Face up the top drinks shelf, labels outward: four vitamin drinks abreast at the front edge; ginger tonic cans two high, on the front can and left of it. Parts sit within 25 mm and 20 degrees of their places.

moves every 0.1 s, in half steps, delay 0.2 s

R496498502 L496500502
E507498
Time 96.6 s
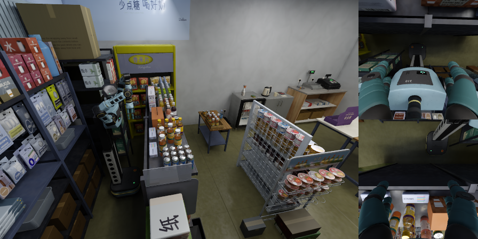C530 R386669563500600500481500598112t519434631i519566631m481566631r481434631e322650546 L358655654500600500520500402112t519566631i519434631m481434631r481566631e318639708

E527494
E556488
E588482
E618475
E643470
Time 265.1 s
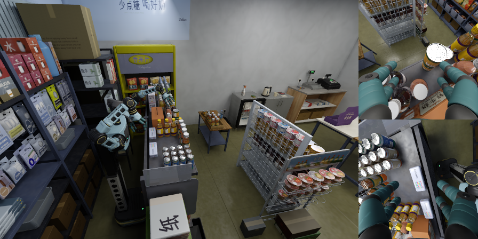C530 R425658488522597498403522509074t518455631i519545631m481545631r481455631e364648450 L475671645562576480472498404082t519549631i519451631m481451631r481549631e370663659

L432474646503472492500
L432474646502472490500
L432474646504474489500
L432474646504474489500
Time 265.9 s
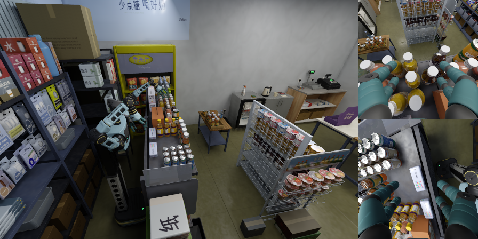C530 R425658489522597498403522509074t518455631i519545631m481545631r481455631e364648450 L456664690572569499498501400082t519549631i519451631m481451631r481549631e357668667

L454482597500482491500
L470488562
L484492530501492497500
hold
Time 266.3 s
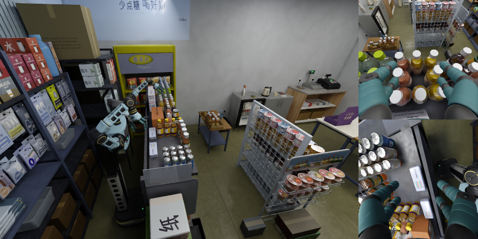C530 R425658489522597498403522509074t518455631i519545631m481545631r481455631e364648450 L446660711576564508510500401082t519549631i519451631m481451631r481549631e356669667

hold
hold
hold
hold
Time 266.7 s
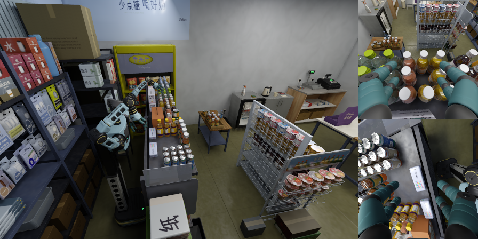C530 R425658489522597498403522509074t518455631i519545631m481545631r481455631e364648451 L445659715577564510513500401082t519549631i519451631m481451631r481549631e357668667

hold
L500498496
hold
hold
hold
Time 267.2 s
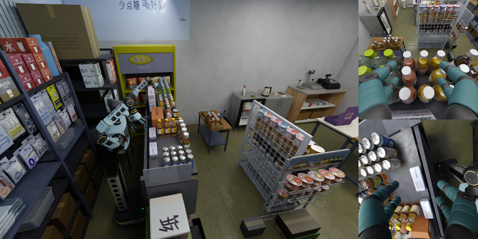C530 R425658489522597498403522509074t518455631i519545631m481545631r481455631e364648451 L445659715577564510514500401082t519549631i519451631m481451631r481549631e357668667

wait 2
B500504499
B499510499
B499517498
B499523497
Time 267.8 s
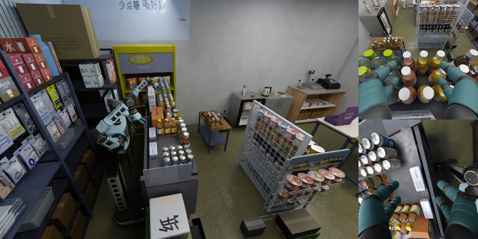C530 R425658489522597498403522509074t518455631i519545631m481545631r481455631e364648451 L445659715577564510514500401082t519549631i519451631m481451631r481549631e357668667

B499529496
B498534495
B498539495
B498545494
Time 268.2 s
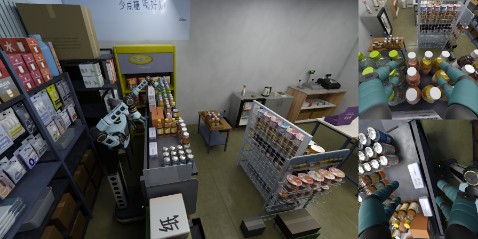C530 R423658496522597498403522510074t518455631i519545631m481545631r481455631e361648459 L444659722577564510513500401082t519549631i519451631m481451631r481549631e355668675

B497549494
B497553493
B497556493
B497560492
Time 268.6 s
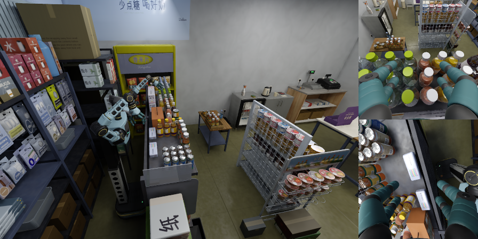C530 R417658512522598497403522511074t518455631i519545631m481545631r481455631e356648476 L443659737577564509511500401082t519549631i519451631m481451631r481549631e353668692

B497562491
B497564491
B497565491
B497565492
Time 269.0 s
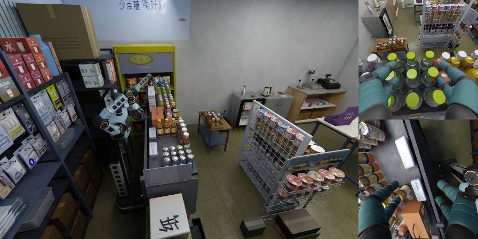C530 R411658534522597497403522514074t518455631i519545631m481545631r481455631e348648499 L441659759577564507509500400082t519549631i519451631m481451631r481549631e350668715

B497565492
B497564492
B497562491
B497560492
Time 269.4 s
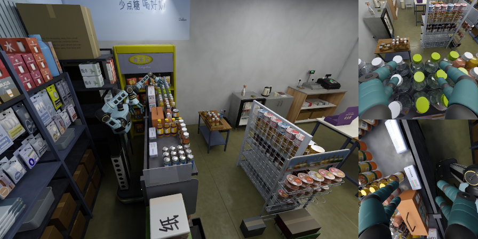C530 R404658558522597496404522516074t518455631i519545631m481545631r481455631e341648525 L440659783577564505507500400082t519549631i519451631m481451631r481549631e348668741

B497557492
B497554493
B498550493
B498546494
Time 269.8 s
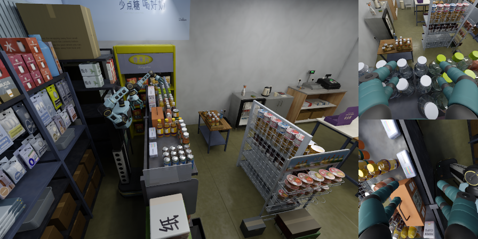C530 R398657581522597495404522518074t518455631i519545631m481545631r481455631e334648549 L439659805577564503504500400082t519549631i519451631m481451631r481549631e347668765

B498541494
B498536495
B498530496
B499524497
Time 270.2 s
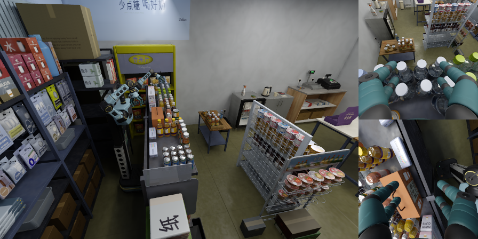C530 R394657599522597495405522520074t518455631i519545631m481545631r481455631e329648567 L439659822577564502502500400082t519549631i519451631m481451631r481549631e346668783

B499518498
B499512499
hold
hold
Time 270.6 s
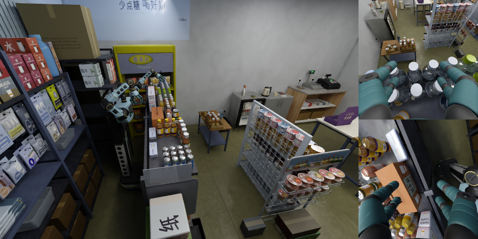C530 R392657609522597495405522521074t518455631i519545631m481545631r481455631e327649577 L439659831577563501501500400082t519549631i519451631m481451631r481549631e346668793

hold
hold
hold
hold
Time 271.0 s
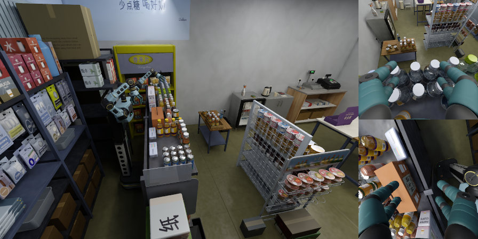C530 R391658609522597495405522521074t518455631i519545631m481545631r481455631e326649579 L439659831577564501501500400082t519549631i519451631m481451631r481549631e345668795

L481498515500494500500
L463496527501486502500
L431494548502474503500
L406492568502464503500
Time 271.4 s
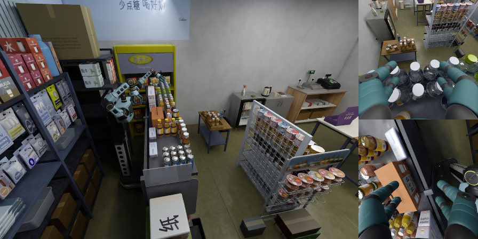C530 R392658609522597495405522521074t518455631i519545631m481545631r481455631e326648579 L439659832577564501502500400082t519549631i519451631m481451631r481549631e345668795

L387492582504458502500
L381492591504454499500
L381496599507454500500
L386498602511454498500
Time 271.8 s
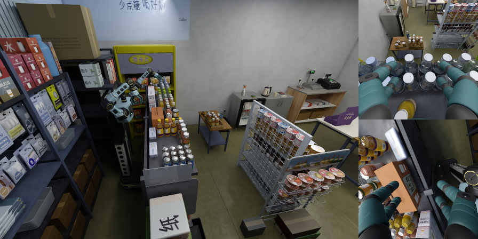C530 R391658609522597495405522521074t518455631i519545631m481545631r481455631e326648579 L426658842575564515518501402082t519549631i519451631m481451631r481549631e337671798

L392506608519460499500
L401512614526464499500
L407518620533470502500
L410522625535472503500
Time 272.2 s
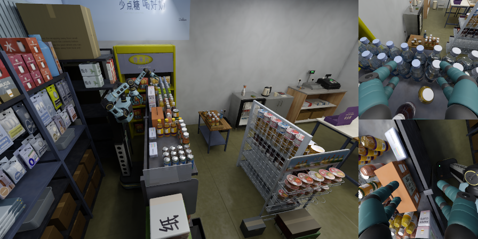C530 R391657609522597495405522521074t518455631i519545631m481545631r481455631e327648579 L408658859570562535541505409082t519549631i519451631m481451631r481549631e329676801

L411524626538474503500
L416526626538474503500
L423534619536474500500
L432544608527472494500
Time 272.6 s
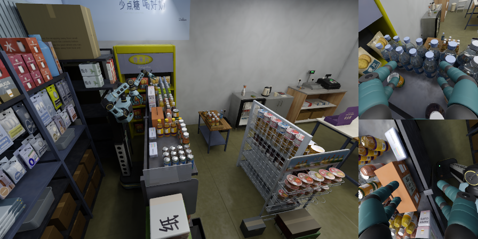C530 R391658609522597495405522521074t518455631i519545631m481545631r481455631e327648579 L393662879563554556555521419082t519549631i519451631m481451631r481549631e325683803

L449566586516472484500
Re500500500 L468586567506472477500e530608509
L481602551496472469500
L487612545491472465500
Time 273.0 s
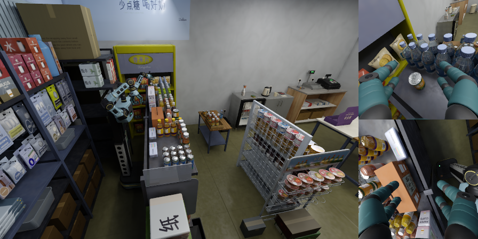C530 R391657609522597495405522521074t518455631i519545631m481545631r481455631e327648579 L382668898555543572566531431082t519549631i519451631m481451631r481549631e326693805

L486614540490472463500
L488612537490474463500
L488594529493478468500
L491570523493484476500
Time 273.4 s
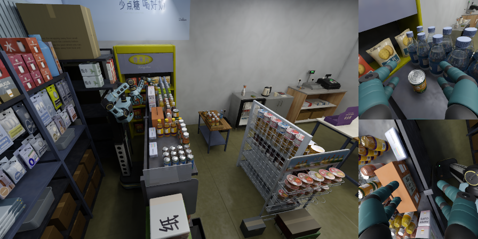C530 R391657609522597495405522521074t518455631i519545631m481545631r481455631e327648579 L380685906552536578579516441082t519549631i519451631m481451631r481549631e331711806

L493542512497490485500
hold
hold
hold
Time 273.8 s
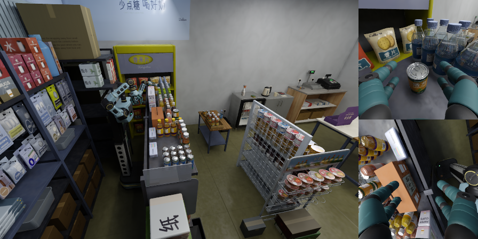C530 R391657609522597495405522521074t518455631i519545631m481545631r481455631e327648579 L378698911549531581586501448082t519549631i519451631m481451631r481549631e334721803

hold
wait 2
Le486494504
L496498498e467490505
Le454484507
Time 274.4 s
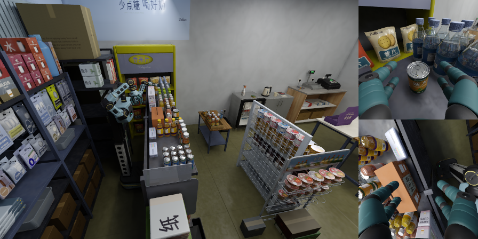C530 R391658609522597495405522521074t518455631i519545631m481545631r481455631e327648579 L378699911548531582586500449082t519549631i519451631m481451631r481549631e334722803

Le450480507
Le451476506
Le457476504
Le463474505
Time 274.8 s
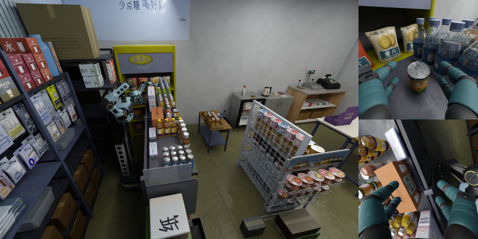C530 R391658609522597495405522521074t518455631i519545631m481545631r481455631e327648579 L378699911548531582586500449082t519549631i519451631m481451631r481549631e326719804

Le466474503
Le468474502
Le471472503
Le472472502
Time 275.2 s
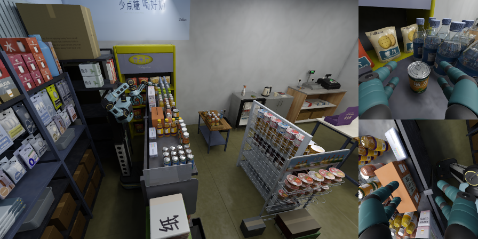C530 R391658609522597495405522521074t518455631i519545631m481545631r481455631e327648579 L378699911548531582586500449082t519549631i519451631m481451631r481549631e321715804

Le475470502
Le477470501
Le478470500
Le481470501
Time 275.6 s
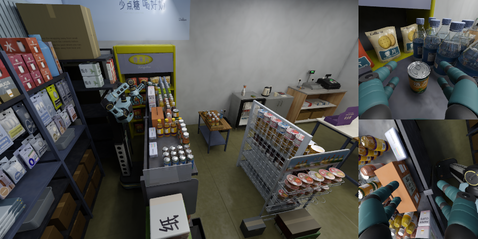C530 R391657609522597495405522521074t518455631i519545631m481545631r481455631e327648579 L378699911548531582586500449082t519549631i519451631m481451631r481549631e317712805

hold
Le488478501
hold
hold
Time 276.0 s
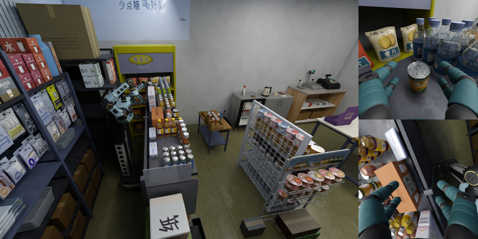C530 R391657609522597495405522521074t518455631i519545631m481545631r481455631e327648579 L378699911548531582586500449082t519549631i519451631m481451631r481549631e314707804

hold
hold
hold
L501506502t500494500i500505500m500506500r500495500
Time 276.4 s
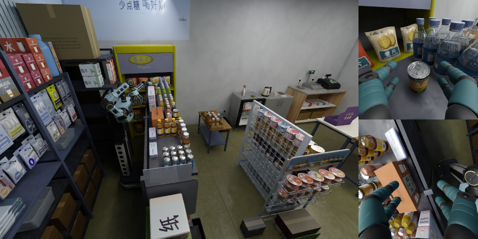C530 R391657609522597495405522521074t518455631i519545631m481545631r481455631e327648579 L378699911548531582586500449082t519549631i519451631m481451631r481549631e313706804

L507516507
L514532517t500494500i500505500m500506500r500495500e524504503
L518546524t500494500i500505500m500506500r500495500e532506505
L521556532t500494500i500505500m500506500r500495500e542504506
L522558533t500494500i500505500m500505500r500495500e548496507
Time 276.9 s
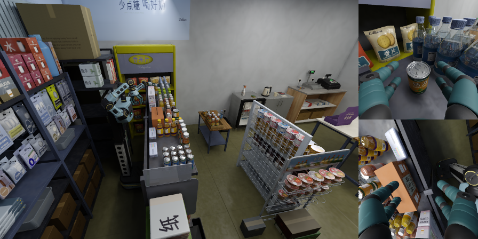C530 R391657609522597495405522521074t518455631i519545631m481545631r481455631e327648579 L379701912548531582586500449072t519543631i519455631m481456631r481545631e314706805

L519552528499498503500t500495500i500505500m500505500r500495500e545490506
L513540523t500495500i500505500m500505500r500495500e541486504
L506524513t500499500i500501500m500501500r500495500e530490502
L502512506500500500500t499500500i500501500r500495500
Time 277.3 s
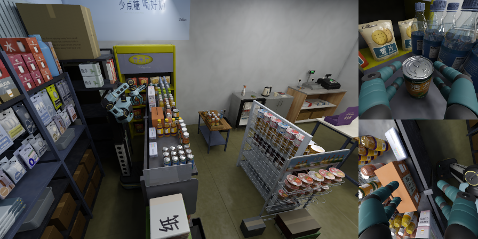C530 R391657610522597495405522521074t518455631i519545631m481545631r481455631e327648579 L383710918548531582586500449060t519536631i519460631m481462631r481539631e321706806

Lr500499500
Lt500489499i500516498m500517498r500485498
Lt500478495i500532493m500532492r500470492
Lt500470492i500543486m500543485r500459485
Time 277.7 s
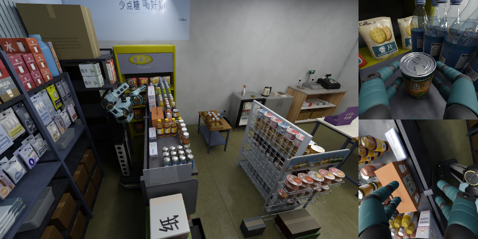C530 R391658609522597495405522521074t518455631i519545631m481545631r481455631e327648579 L384713920548531582586501450063t518538631i519459631m481461631r481536631e325705806

L496494498
L496488498
L496482498
L498476497
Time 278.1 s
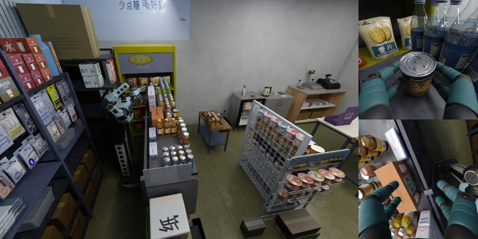C530 R392658609522597495405522521074t518455631i519545631m481545631r481455631e327648579 L384713920548531582586500450058t518535630i519461631m481464631r481534631e325705806

hold
hold
L497490492
hold
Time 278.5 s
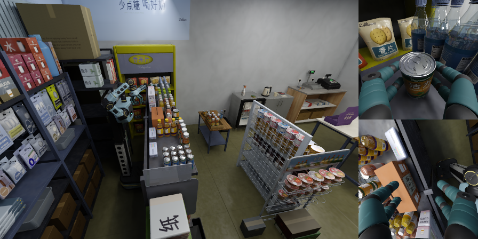C530 R391657610522597495405522521074t518455631i519545631m481545631r481455631e327649579 L384711921548531582586500450058t518535630i519461631m481464631r481534631e325704806

hold
L498496497
hold
hold
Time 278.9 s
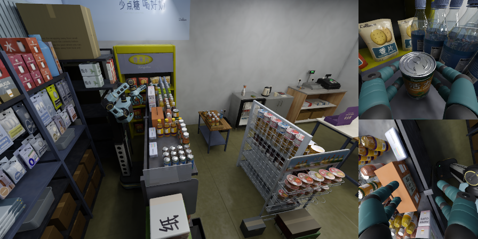C530 R391657609522597495405522521074t518455631i519545631m481545631r481455631e327649579 L384711920548531582586500450058t518535630i519461631m481464631r481534631e325704806

hold
L495478489
L493456486503500501500
L487420477504500499500
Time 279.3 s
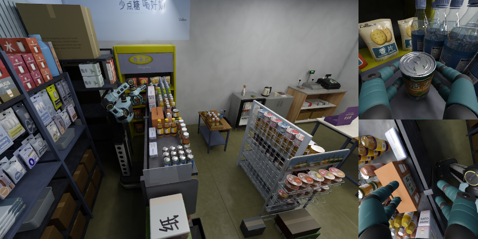C530 R391657610522597495405522521074t518455631i519545631m481545631r481455631e327649579 L384711920548531582586500450058t518535630i519461631m481464631r481534631e325704806

L481390472506500498500
L478366467509500499500
L477356465509500499500
L478352464509500499500
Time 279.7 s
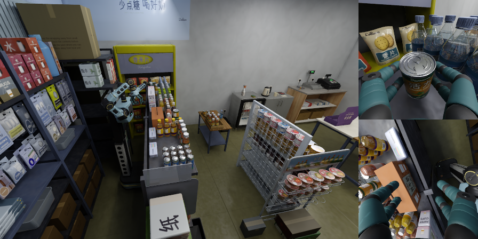C530 R392657610522597495405522521074t518455631i519545631m481545631r481455631e327649579 L383699918548530582586501449058t518535630i519461631m481464631r481533631e324704806

L480352463509502499500
L482354462509502499500
L487362456
L501382437503504498500
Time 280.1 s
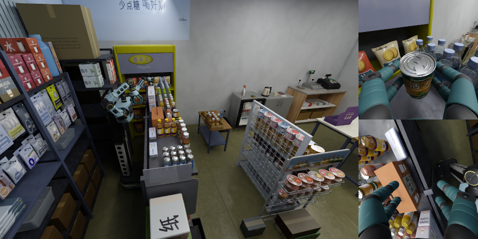C530 R391658609522597495405522521074t518455631i519545631m481545631r481455631e327649579 L379673912549526583586504449058t518535630i519461631m481464631r481533631e326699806

L520404415501508497500
L537426394496514498500
L552442379493516497500
L559454372491518497500
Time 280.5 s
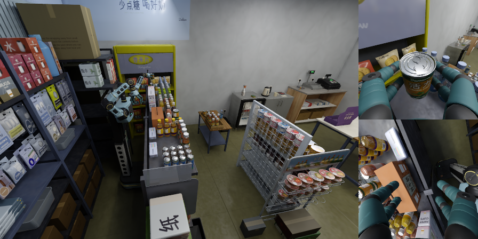C530 R391657610522597495405522521074t518455631i519545631m481545631r481455631e327649579 L380658903551525582585503447058t518535630i519461631m481464631r481533631e327695806

L564460369491518497500
L564462369489520498500
L563460367491520497500
L563460367489520495500
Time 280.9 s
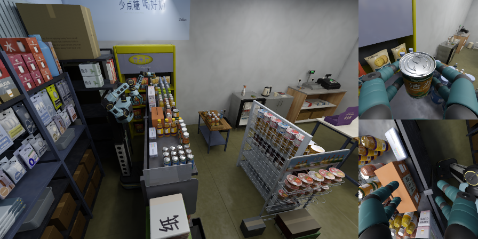C530 R391657609522597495405522521074t518455631i519545631m481545631r481455631e327649579 L389651884558527576580499439058t518535630i519461631m481464631r481533631e327696806

L563460367489520495500
L563460367489520495500
L563462367492522496500
L561466371498524501500
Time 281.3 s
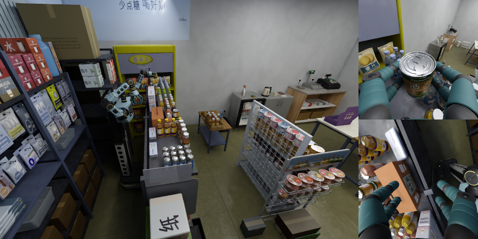C530 R391658609522597495405522521074t518455631i519545631m481545631r481455631e327649579 L400645863567530568573494432058t518535630i519461631m481464631r481533631e328694806

L559474379503524505500
L549482400509524511500
L537492425512520511500
L521496452510514508500
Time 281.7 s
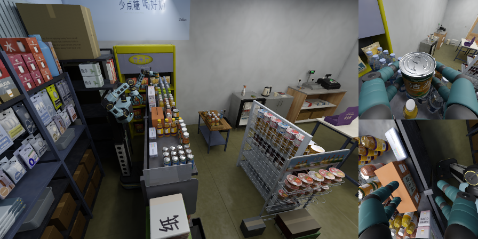C530 R392658609522597495405522521074t518455631i519545631m481545631r481455631e327648579 L410640844574531560564493424058t518535630i519461631m481464631r481533631e330690805

hold
Li499543486m499542485r499461485
Li499543486m499542485r499461485
Li499543486m499542485r499461485
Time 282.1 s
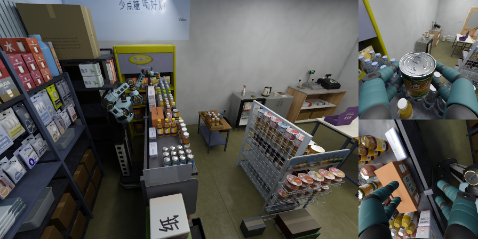C530 R392658609522597495405522521074t518455631i519545631m481545631r481455631e327648579 L414640836577531556559500419058t518535630i519461631m481464631r481533631e331688804

Li499543486m499542485r499461485
Li499543486m499542485r499461485
Li499543486m499542485r499461485
L496496493i499543486m499542485r499461485
Li499543486m499542485r499461485
Li499543486m499542485r499461485
Li499543486m499542485r499461485
Li499543486m499542485r499461485
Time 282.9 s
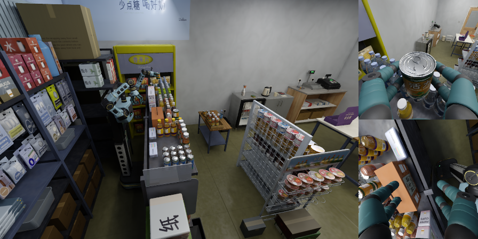C530 R392658609522597495405522521074t518455631i519545631m481545631r481455631e327648579 L414640836577531556559500419058t518535630i519461631m481464631r481533631e331688804

Li499543486m499542485r499461485
Li498543486m499542485r499461485
Li498543486m498542485r498461485 B500499500
Li498543486m498542485r498461486 B500496500
Li498543486m498542485r498461486 B500491501
L496494491i498543486m498542485r498461485 B501486501
Li498543486m498542485r498461485 B501481501
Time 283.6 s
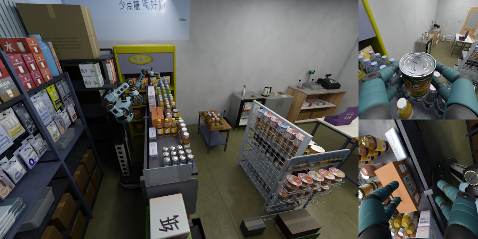C530 R392657609522597495405522521074t518455631i519545631m481545631r481455631e327648579 L414640836577531556559500419058t518535630i519461631m481464631r481533631e331688804

Li498543486m498542485r498461486 B501477501
Li498543486m498542485r498461486 B501472502
Li498543486m498542485r498461486 B502467502
Li498543486m498542485r498461485 B502463502
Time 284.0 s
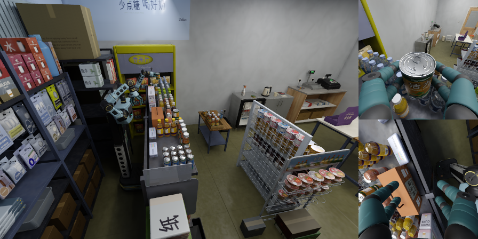C530 R393658601522597495405522521074t518455631i519545631m481545631r481455631e328649571 L414640827577531556559500419058t518535630i519461631m481464631r481533631e332687797

Li498543486m498542485r498461485 B502459502
Li498543486m498542485r498461486 B502455503
Li498543486m498542485r498461486 B502451503
Li498543486m498542485r498461486 B502448503
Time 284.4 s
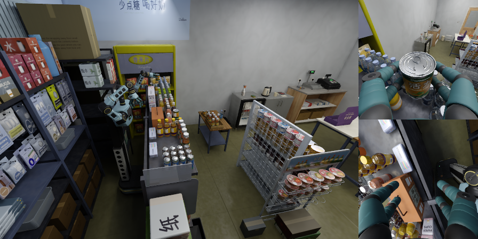C530 R395657586522597495405522520074t518455631i519545631m481545631r481455631e330649557 L415640813577531556559500420058t518535630i519461631m481464631r481533631e333687782

Li498543486m498542485r498461485 B502445503
Li498543486m498542485r498461485 B503441503
Li498543486m498542485r498461486 B503438504
Li498543486m498542485r498461486 B503435504
